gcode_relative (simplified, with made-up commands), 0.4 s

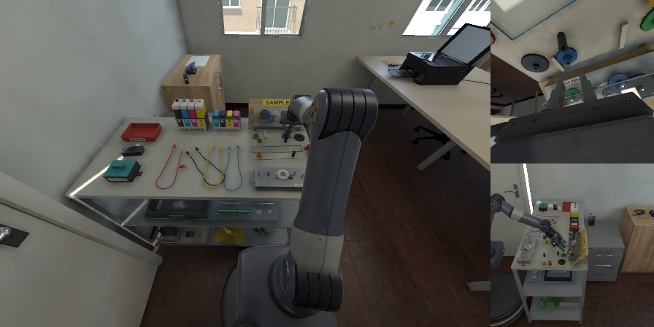R 708 -69 77, 54 -6 -84, 10 99 0, 31. Base. Head 0 50. Camera 19 153 594, 64 0 -77, 0 -100 0

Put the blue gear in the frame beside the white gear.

G91 G1 X-0.1 Y0.5 Z-4.3
